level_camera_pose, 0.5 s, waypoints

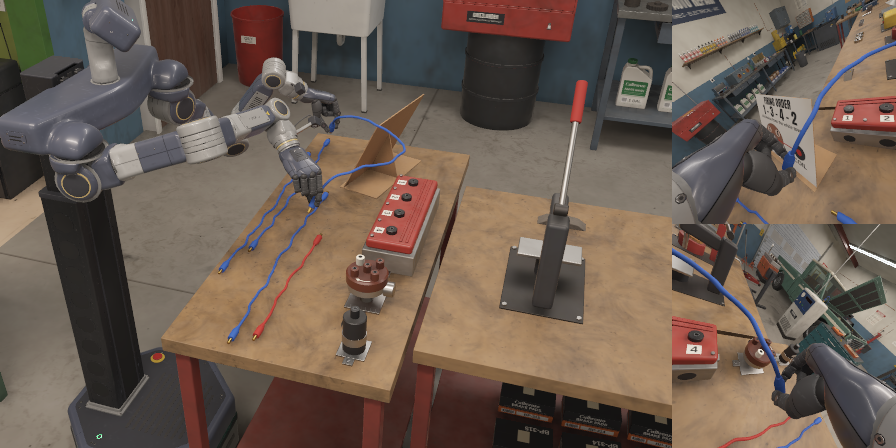R -49 926 1555, 14 97 -18, 54 -23 -81, 3, tips 17 34 124, 17 61 126, 7 45 63, -10 43 56, -22 42 51. L -7 914 1966, 28 96 -7, -87 22 -45, 4, tips 16 -33 124, 16 -60 125, 7 -45 62, -10 -43 56, -22 -42 51. Base. Camera 1137, 0 54 84, 100 -1 0
R488731639514597482554477419003t500500500i500500500m500500500r500500500l500500500 L498729742528596493413522455004t500500500i500500500m500500500r500500500l500500500 B500500500

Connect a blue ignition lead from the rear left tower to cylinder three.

R501729628534594496537482409000t501515495i502485495r500499500 L512730716535590475421514441000t503470487i505530486l501500501
